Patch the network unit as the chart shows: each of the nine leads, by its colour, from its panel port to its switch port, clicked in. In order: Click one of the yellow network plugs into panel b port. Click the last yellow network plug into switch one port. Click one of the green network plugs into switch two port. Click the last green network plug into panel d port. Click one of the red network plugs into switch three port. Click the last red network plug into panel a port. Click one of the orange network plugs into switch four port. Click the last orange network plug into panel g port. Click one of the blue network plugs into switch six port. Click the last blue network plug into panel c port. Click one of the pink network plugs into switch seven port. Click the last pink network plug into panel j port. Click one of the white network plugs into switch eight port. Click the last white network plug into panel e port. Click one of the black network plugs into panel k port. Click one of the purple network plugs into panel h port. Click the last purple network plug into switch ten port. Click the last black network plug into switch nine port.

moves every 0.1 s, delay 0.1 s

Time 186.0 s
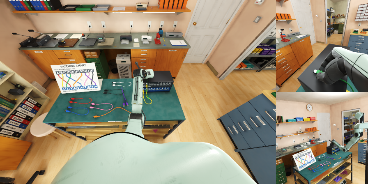C552 R520658431484578560597500525002t521539649i522567650m508553586r487548576e496646305 E469552

Rm500500496r500500497
Rm500500496r500501497
R501498500
R501491500m500500497r500501497
R503484494500501500500t501512497i502489496m500500497r500501497
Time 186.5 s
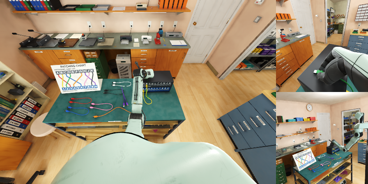C552 R520657431484579560597500525001t519540649i522568650m508553580r487549572e496646305 E469552

R505483484500503500500t501507498i501493497m500500497r500501497
R508487472499504501500i501493498m500501498r500501498
R511494462499506501500t501508498i501492497r500501499
R514499456499507501500t502510498i502490497
R515501453498507502500t502511497i502489496
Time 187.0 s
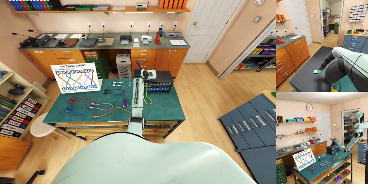C552 R525651417488579560598501517002t519540649i522568650m508554576r487551568e497649301 E469552

R515500452498507502500t502513497i502488496
R515500452498508502500t502514496i502487495
R515501452498508501500r500501499
R515502453498507501500
R513512463498506502500i502488496
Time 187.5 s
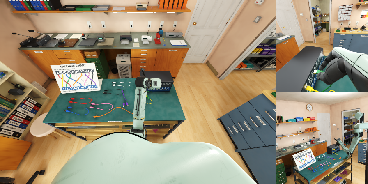C552 R533651390494580560600505503002t519540649i522568650m508554576r486552567e498658285 E469552

R509528480498505501500
R505536496t502511497i501489497m500500499
R501533507t502507498i501492497
R500526511i501493498m500500501r500499501
R499519509t502508498i501492497
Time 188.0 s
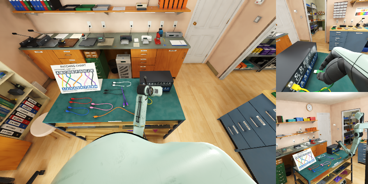C552 R537666385496581559600506498002t520540649i522568650m508554576r486552567e497662274 E469552

R499511506t502510497i501491497
R500505502t502508498i501492497m500500499r500501500
R500501500t502506498i501494498m500499500
Rm500499501r500500501
hold
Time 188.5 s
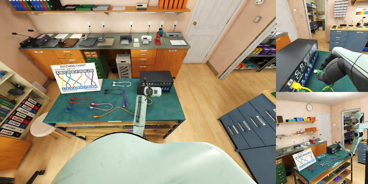C552 R537670387497581559600506498002t520540649i522568650m508554577r487552568e497662274 E469552

Rt501507499m500500501r500499502
R500500504501500500500
R500500510503499501500
R499500515505498501500
R500500519506498500500
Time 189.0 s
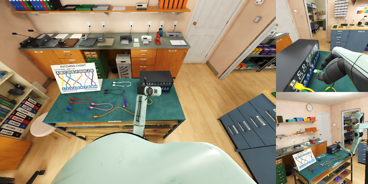C552 R536670390495579561600507499002t521540649i522568650m508553578r487551570e497662275 E469552

R500499519506498500500t500507498i501493498m500500501
R500499516505498500500t500508498i501491498m500501500r500500499
R499500511503499500500t501510497i502490497m500500499
R499500506t501508498i501491497m500500498r500501498
R500500504501500500500t501506499i501493498m500500499r500500499
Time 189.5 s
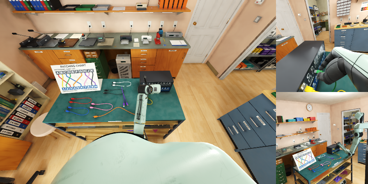C552 R536670399493574567600507502002t520540649i522568650m508554577r487551569e498661278 E469552

R500500504t501506498i501494498m500500501
R500500503t501507498r500499501
R499500503t502507498i501493497
R499501504t502508498i501491497
R499501504t503509498i502490497m500500499r500501499
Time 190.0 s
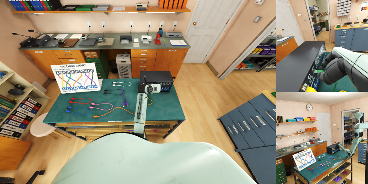C552 R536670400493574567600507502002t519540649i522568650m508554578r487550569e498661279 E469552

Rt503510497i502489496m500500498
Rt502506499i501493498
Rt502508498i501491497
Rt502509498i501490497
Rt502511497i502489496
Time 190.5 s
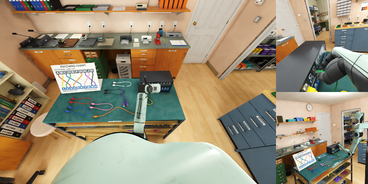C552 R536670401493574567600507502002t520540649i522568650m508554576r487551568e498660279 E469552

Rt502512497i502488496
Rt502513496i502487495
Ri502487496r500500499
hold
Rt502510497i501490497
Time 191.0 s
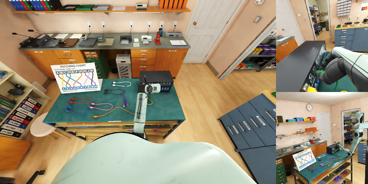C552 R536670401493574567600507502001t520540649i522568650m508554576r487551567e498660279 E469552

hold
Rt503512497i502488496
R499500503t503513496i502486495
R499501504
hold
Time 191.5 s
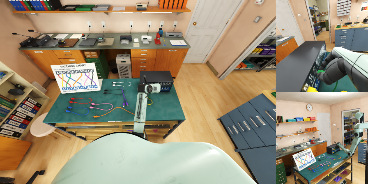C552 R536670401493574567600507502001t519540649i522568650m508554576r487551567e498660280 E469552

Ri502487496
hold
hold
R500500498
R500500493
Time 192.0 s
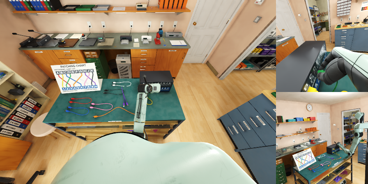C552 R536670401493574567600507502001t519540648i522568651m508554576r487551567e498660280 E469552

R501500489t503511497i502488495
R501499486t502507499i501492497
R501499486t501506499i501494498m500500501r500500501
R500500488r500500502
R500500493m500500502
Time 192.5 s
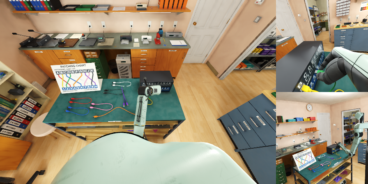C552 R536669395493573567600507502002t521539649i522568650m508554577r487551568e498662275 E469552

R500501498r500499502
hold
hold
hold
R499500503502501499500
R498500506504502499500
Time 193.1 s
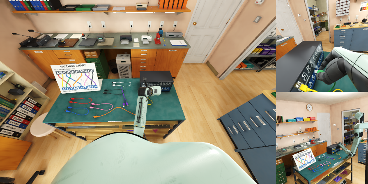C552 R536670394493574567600507502002t521539649i522568650m508554578r487550570e498663273 E469552

R498501508506503499500
R498500508507504498500
R497500507506503498500
R498500506505502499500
R499500505
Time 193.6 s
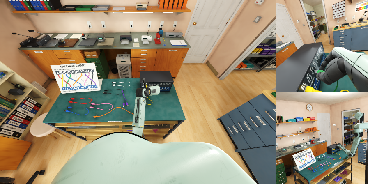C552 R535669398499567575600504498002t521539649i522568650m508554578r487550570e496663273 E469552

R500499505
R500500503
R500501501
R500501501
R501501501t499506498i501493498
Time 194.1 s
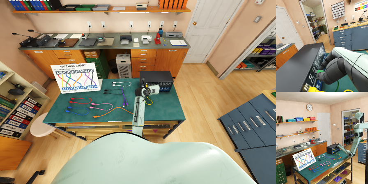C552 R535670400500565576600504497002t521539649i522568650m508554578r487550570e496662274 E469552

R501501501
hold
R501501502
hold
R500501502t502507499
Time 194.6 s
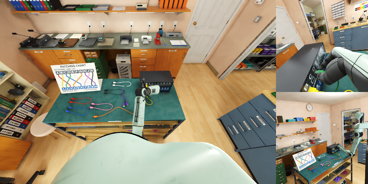C552 R536670401500565576600504497002t519540649i522568650m508554578r487550570e496662274 E469552

R500502502t503508498i502491497r500501499
Rt503509498i502490496m500500499
R499501502t503510497i502488496m500500498r500501498
R499501503t503512497i502488496
R499501504t503513496i502486495
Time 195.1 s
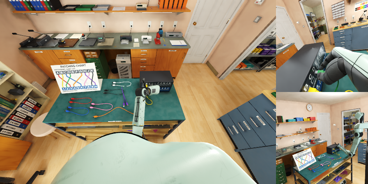C552 R536670401500565576600504497002t519540649i522568650m508554577r487552569e496662274 E469552

Rt503512497
Rt504512497i502486495
hold
hold
R499501502
R499501501
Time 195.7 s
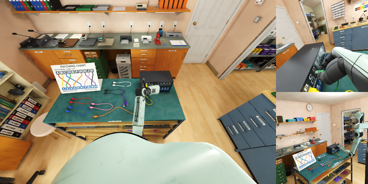C552 R536670401500565576600504497001t519541649i522568650m508554576r487552568e496662275 E469552

R500501501
R501501501
R501501502
R501501502
R501501502
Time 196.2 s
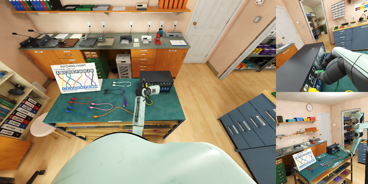C552 R536670401500565576600504497001t519540649i522568650m508554576r487552568e496662274 E469552

R500501503
R500501504
R499501504
Rt506512497
hold
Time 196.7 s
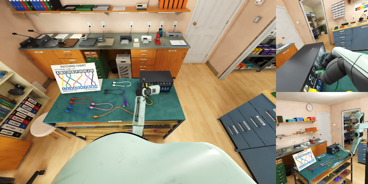C552 R536670402500565576600504497001t518540649i522568650m508554576r487552568e496662275 E469552

hold
R500500501
R500500499
R499501499500503500500
R497500498500507500500t503511497i502489496
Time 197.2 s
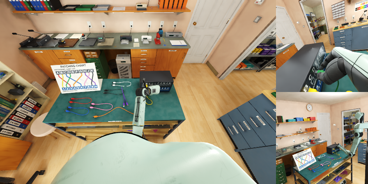C552 R536670401500565576600504497002t521540649i522567650m508554576r487552568e496662274 E469552

R497499498499508500500t500508498i501493498
R497500500499508500500t499507498i500495498
R498500501500505500500m500500501r500499501
R499500500i501494498m500500502
Ri501493498r500499502
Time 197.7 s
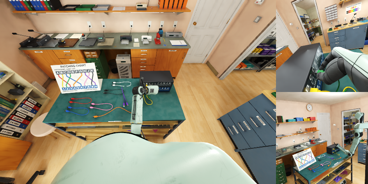C552 R536670400509565575599504485002t521540649i522568650m508554576r487551568e495661277 E469552

Rt501506499
hold
hold
R500500502
R500500502
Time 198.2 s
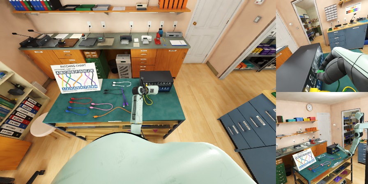C552 R536670400509565575599504485002t521539649i522568650m508554578r487550570e495661277 E469552

R499500502
R499500503
R500500504
R500500504t501508498i501492498
R500500504t501509497i501491497m500500499r500501499
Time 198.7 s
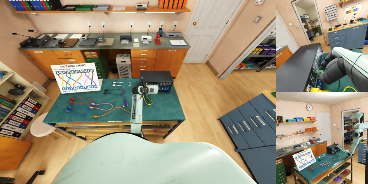C552 R535670402509565575599504485002t520539649i522568650m508554578r487550570e495661279 E469552

R500501504t502511497i502490497r500501498
R500501504t502511497i502488496m500500498
Rt503513497i502487496
Rt503513496i502487495
Rr500500499
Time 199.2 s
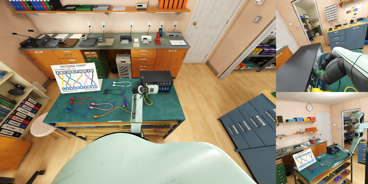C552 R535670402509565575599504485001t519540649i522568650m509554576r487551568e495661279 E469552

hold
R499501504
R499501505
R500501506
R500501506
hold
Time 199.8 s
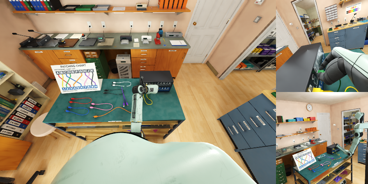C552 R535671403509565575599504485001t519540649i522568650m509554576r487551567e495660280 E469552

hold
R500501503
R500501501
hold
hold
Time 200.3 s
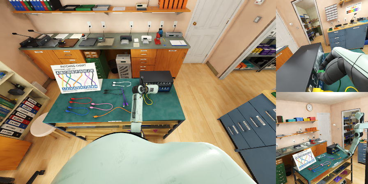C552 R535671403509565575599504485001t519540649i522568650m509554576r487551567e495660280 E469552

Rt503510498i502490497
Rt501503499i501497499
Rt500499500i500501500
hold
Rt500499500
Rt500499500i499501500
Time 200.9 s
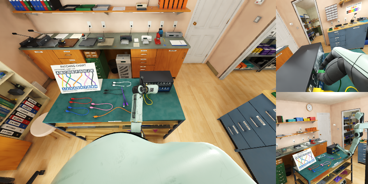C552 R535671403509565575599504485004t519539649i522570650m509554576r487551567e495660279 E469552

Rt500497500i499503500
Rt500496500i499504500
hold
Rm500500501r500500501
Rt501501500i500502500m500499506r500498506
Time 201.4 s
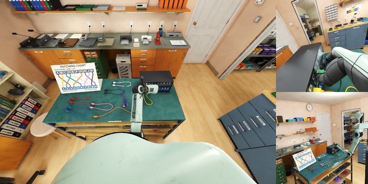C552 R535671403509565575599504485010t519535649i521574650m509554576r487551567e495660280 E469552

Rm500499505r500497508
R500499499t500502500m499499509r500497508
R500499499498499499500r500499506
R500500498496497499500m500500506
R500500497495495499500
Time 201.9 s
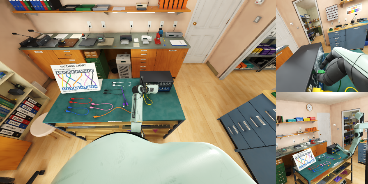C552 R535671403509567574599503486008t519536649i521575650m508552587r487548578e495660280 E469552

R501500496494495499500r500500501
R501500496494496499500m500500501r500500501
R500499498496496499500
R500500499498498499500
hold
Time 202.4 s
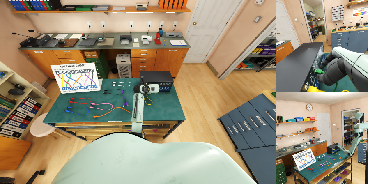C552 R535671401504573568600500494008t519537649i521575650m508552589r487548579e496660279 E469552

R500500500
hold
Rt500502500i500498500
Rt500505500i500495500
Rt500505500i500495500
Rt500505500i501495500
Rt500499500
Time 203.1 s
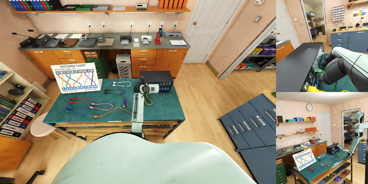C552 R535671401504573568600500494003t519540649i521572650m508552589r487548579e496660280 E469552

Rt501512496i502488496m500500499r500500499
Rt503524491i504476490m500500496r500500497
Rt504534485i506468484r500500496
Rt504532486i506469485m500500496r500500496
Rt504533486i506469485m500500496r500500497
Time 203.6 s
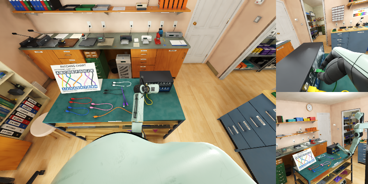C552 R536671401504573568600500494000t519542648i522569650m508552586r487548577e496660279 E469552

Rm500500496r500500497
Rm500500496r500501497
hold
Rm500500496r500501497
R499500502500502500500
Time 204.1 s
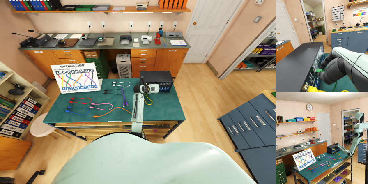C552 R536671401504573568600500494000t519543648i522569650m508552580r487549572e496660280 E469552

R498500504500504500500t505532486m500501497r500501497
R497500506500505500500
R497500508500505500500
R497499510496505500500m500501499r500502499
R498498511494505500500
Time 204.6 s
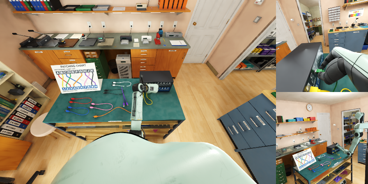C552 R535671402509573567599500486000t517544648i522569650m508553576r487550568e495659284 E469552

R498500511499505500500
R497503509506504499500
R497505508509501499500
R498505508508499499500t509529488i506467484
R499503509502499500500
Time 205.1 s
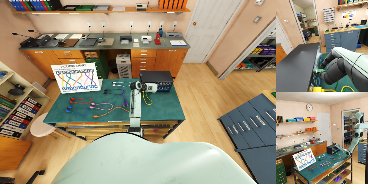C552 R535671404515572568598500478000t514546646i522571650m508554575r487552567e494658287 E469552

R499500510495500500500
R499499510492500501500
R498498510493500501500
R498500508499499500500
R498503506505498499500
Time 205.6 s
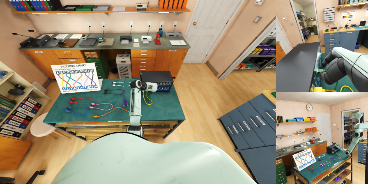C552 R535671404515576563597500477000t513547646i522571650m508554575r487552567e494656290 E469552

R499505505508498498500
R500505506508499498500
R499503507502499500500
R499501508496499501500
R499501508496499500500
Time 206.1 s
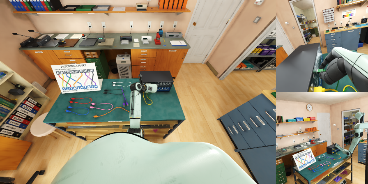C552 R535671404515571569598500478000t513547646i522571651m508554575r487552567e494658286 E469552

hold
hold
R499502507500500500500
R498502508500501500500
R498503507502501499500
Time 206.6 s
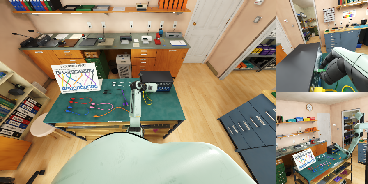C552 R535671404515573566597500478000t513547646i522571651m508554575r487552567e494657288 E469552

R498504507504500499500
R499502507501501500500
R500501508497501501500
R499499509493501501500
R498498509491502501500
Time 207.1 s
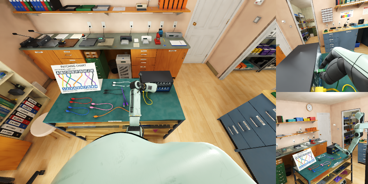C552 R535671404517573566597501474000t513547646i522571651m508554575r487552567e493657289 E469552

R498500507498501500500
R498503505507499498500
R499506503511498497500
R499506503510498498500
R499504505502499500500
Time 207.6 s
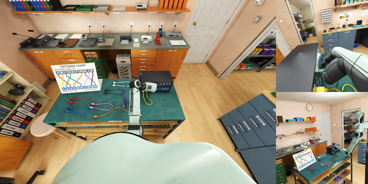C552 R535671405519571567596500473000t512547646i522571651m508554575r487552567e493657289 E469552

R499501507494500501500
R499500507494500501500
hold
hold
R499502506
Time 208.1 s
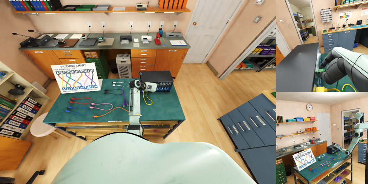C552 R535671405519573565596500473000t512547646i523571651m508554575r487552567e493656290 E469552

R499502507
R499503507502499499500
R499503506503499499500
R499502507501499500500
R500501507498499500500
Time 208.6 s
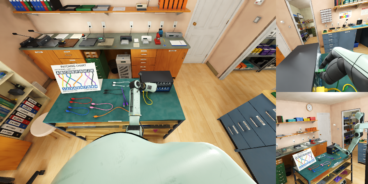C552 R535671405519572567596500473000t512547646i522571651m508554575r487552567e493656290 E469552

R500500508495499501500
R499499508494500501500
R499501507499499500500
R498503506505498499500
R499505505508498498500t513527489
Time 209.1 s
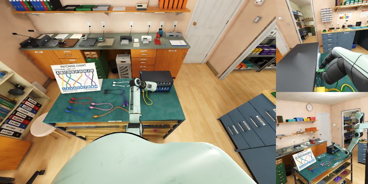C552 R535671405518576563596500472000t511548646i522571650m508554575r487552567e493655292 E469552

R500505506507499498500
R500503507501499500500
R499501508496499501500
hold
R499502507499499500500
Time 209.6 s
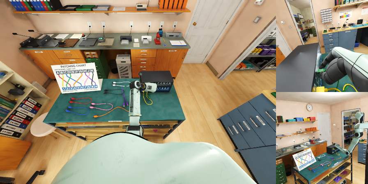C552 R535671405519572566596500473000t512547646i522571651m508554575r487552567e493656290 E469552

R499502507t511527489
hold
hold
R500502504500496500500
R501501501500492500500
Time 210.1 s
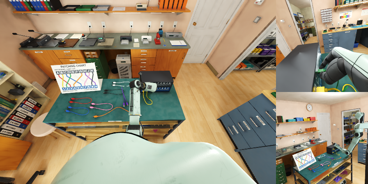C552 R535671405518573566596500474000t512547646i522571651m508554575r487552567e493656291 E469552

R502501499500491500500
R502501497500492500500
R500500497500495499500
R498500498
Rt507529487
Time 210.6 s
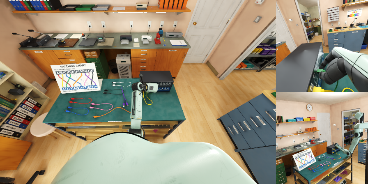C552 R535671403510573567599500485000t515546647i523571650m508554575r487552567e495658284 E469552

R499500499
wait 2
Rt504515495i502482494
Rt500499500i500499500
Ri500501500
hold
